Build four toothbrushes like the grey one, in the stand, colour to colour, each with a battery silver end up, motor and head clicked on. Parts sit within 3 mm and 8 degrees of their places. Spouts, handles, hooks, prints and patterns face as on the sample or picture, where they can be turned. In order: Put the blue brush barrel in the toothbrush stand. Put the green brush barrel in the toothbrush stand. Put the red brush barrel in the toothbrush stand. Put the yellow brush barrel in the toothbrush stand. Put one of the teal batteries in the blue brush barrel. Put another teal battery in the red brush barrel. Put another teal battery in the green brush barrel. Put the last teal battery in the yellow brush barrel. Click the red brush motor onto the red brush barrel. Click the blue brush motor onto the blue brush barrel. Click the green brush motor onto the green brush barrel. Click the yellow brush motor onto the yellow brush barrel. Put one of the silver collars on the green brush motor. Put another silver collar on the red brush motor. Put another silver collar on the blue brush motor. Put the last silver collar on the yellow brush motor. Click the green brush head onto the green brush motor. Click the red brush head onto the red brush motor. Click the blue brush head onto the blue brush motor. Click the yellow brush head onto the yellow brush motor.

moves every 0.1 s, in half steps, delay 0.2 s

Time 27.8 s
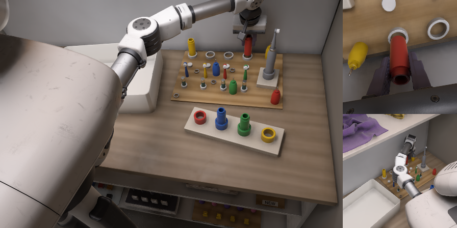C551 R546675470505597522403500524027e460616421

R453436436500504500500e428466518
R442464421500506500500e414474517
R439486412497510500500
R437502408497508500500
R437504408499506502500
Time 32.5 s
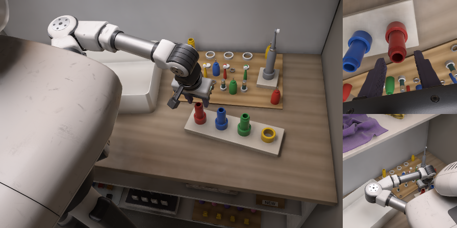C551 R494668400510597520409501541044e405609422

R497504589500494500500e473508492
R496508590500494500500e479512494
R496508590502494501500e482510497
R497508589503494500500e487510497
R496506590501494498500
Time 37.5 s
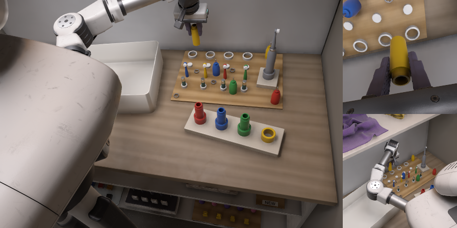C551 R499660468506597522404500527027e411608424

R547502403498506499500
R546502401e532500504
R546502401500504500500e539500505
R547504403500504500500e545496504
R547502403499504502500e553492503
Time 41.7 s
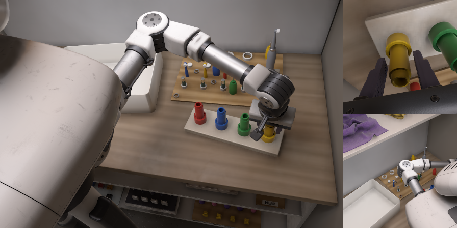C551 R545682373510597521409500542041e469613416

hold
R500472500
R499444502
R499424514497494500500
R497426530496486499500
R493454552493476500500
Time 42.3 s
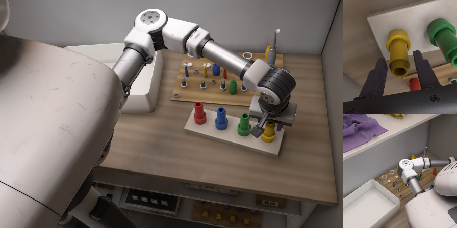C551 R545674374510597521409500542041e468608417

R489488570492466501489
R487506586490464500500
R484510599490464500500
R475510602490464500500e447522520
R467510598492464501500
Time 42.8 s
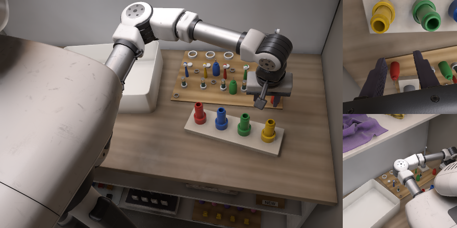C551 R542667394505599514401503513037e457608421

R458510591493464500500
R450508588493464500500
R440508585490462500500
R433510580490464500500
R436510570493464500500
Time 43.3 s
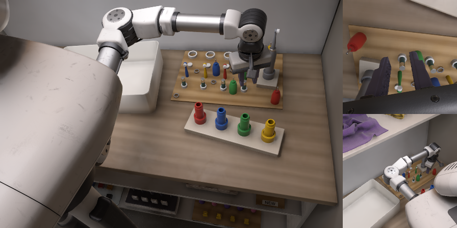C551 R530670418501600507402502479030e440612425

R442510559493466500500
R458518541493474500500
R474528528494482501500
R487522513
hold
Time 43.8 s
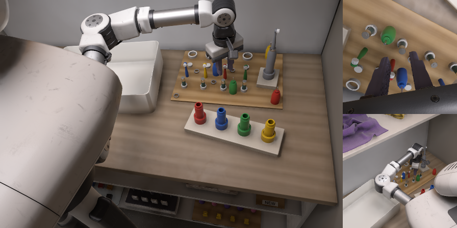C551 R518673431501600500410501455030e427615426

hold
hold
R504518498
R507534498
R507542498
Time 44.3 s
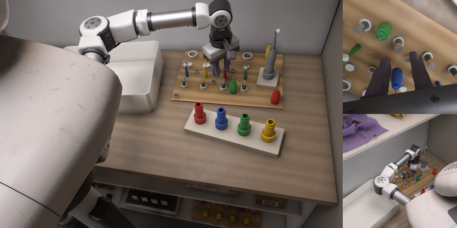C551 R517676432500600500411500453030e426616426

R503540500
R500532500
R500524500
R500512500
hold
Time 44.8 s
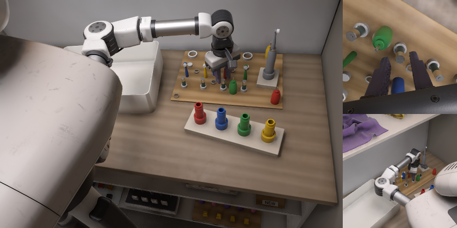C551 R517685432500600500411500454030e427621426

hold
R500500500500500500470
hold
hold
hold
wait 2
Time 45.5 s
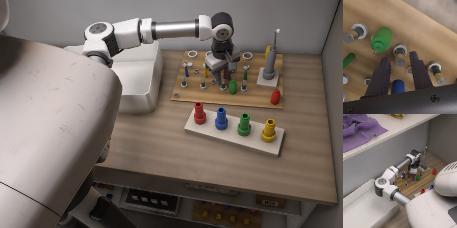C551 R517686432500600500411500454013e427621426

hold
hold
hold
hold
R500472500
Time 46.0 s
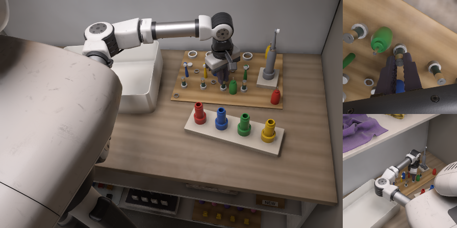C551 R517686432500600500411500454012e427621426

R500442497500504500500
R496416482500516500500e498464499
R494410465500528500500e494464498
R493430457500534500500
R493460454500538500500
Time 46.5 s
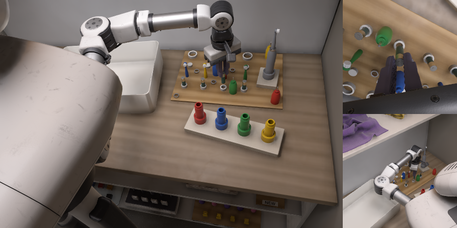C551 R517671428500600500407500463012e426614426

R492476448500538500500
R491478440500538500500
R489478426499538502500
R488476417499538502500
R487474415500538500500
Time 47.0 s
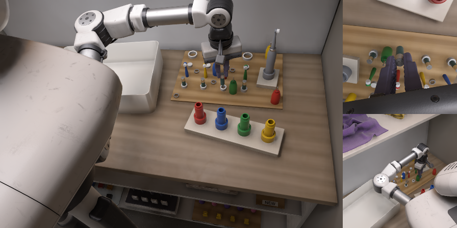C551 R515662413500600500400500497012e425610426

R486472416500540500500
R487476425500538500500
R490484437499536502500
R494500452499530502500
R496514466500520500500
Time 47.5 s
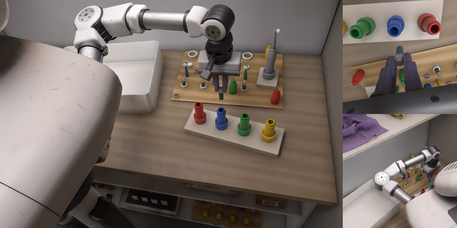C551 R512656392500600500405500532012e428607425

R498514483500510500500
R499506494
hold
hold
R500512500
R500522500
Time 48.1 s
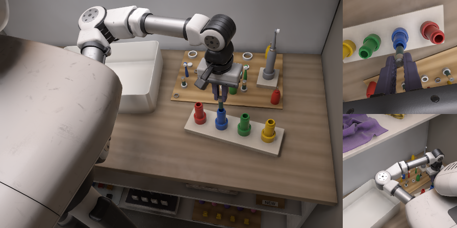C551 R511658388500600500409500541012e429608425

R500528500
R502530501
R500536500
R500540500
R500536500
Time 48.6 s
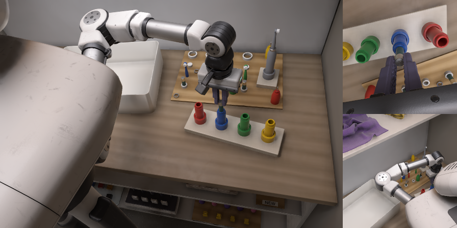C551 R511664388500600500409500541012e429612426

R500526500
R500512500
hold
hold
R500502500500502500514
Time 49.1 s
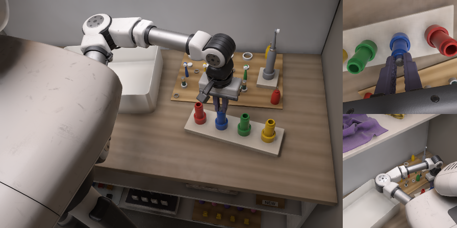C551 R511671388500600500409500541012e429615426

hold
hold
hold
R500500500
hold
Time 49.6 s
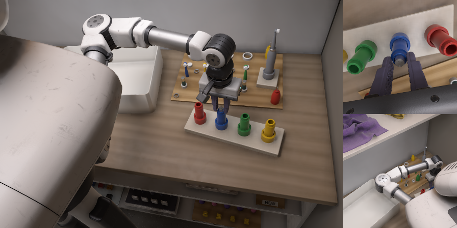C551 R511671388500600500409500542026e429615426

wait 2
R498476503500500500503
R493454512
R479464537
R465490562
R458510574e430520496
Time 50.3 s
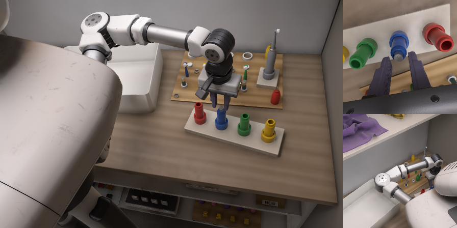C551 R509665391500600500409500542029e426612426

R457516576
R457516576
R456516574
R456516574
R458516574
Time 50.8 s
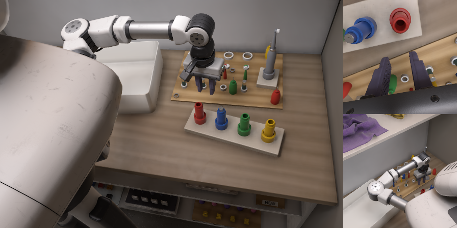C551 R499668409500600500409500542029e408616424

R458516574
R458518574
R457518576
R460516572
R465512562
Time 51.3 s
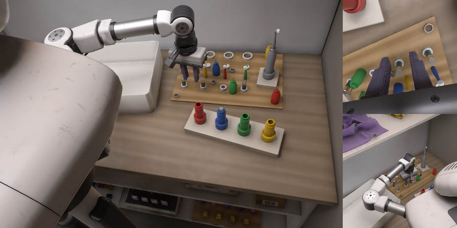C551 R487673428500600500409500542029e397619420

R472510549
R484506528
hold
hold
hold
